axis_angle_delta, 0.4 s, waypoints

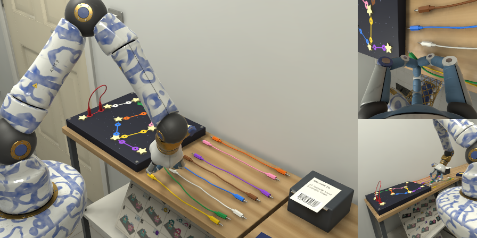R 423 -111 46, 29 50 -82, -41 -71 -57, 2, tips 0 -7 131, 9 3 132, -8 4 132. Base. Camera -247 -901 788, 59 64 -50, 72 -69 -2

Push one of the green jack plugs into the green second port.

position: 0.2 0.6 0.7; rotation: -0.83 -0.39 0.40 2.5; gripper: 0.0; thumb: 0.0 0.2 -0.1; index: -0.8 -0.3 -0.5; middle: 0.8 -0.4 -0.5
base: 0.0 0.0 0.0
